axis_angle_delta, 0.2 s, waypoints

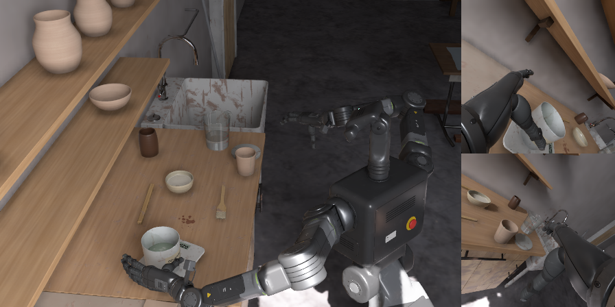R 486 -99 1083, 40 12 -91, 87 27 42, 96, tips 15 -30 113, 21 123 113, 4 124 114, -12 124 110, -29 120 89. L 273 674 1072, 88 -47 -10, -48 -87 -7, 96, tips -4 28 112, 24 -130 110, 4 -137 116, -16 -131 110, -34 -117 92. Camera -790 1188 2152, 67 -51 -54, -61 -79 -2

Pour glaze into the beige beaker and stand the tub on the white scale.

done
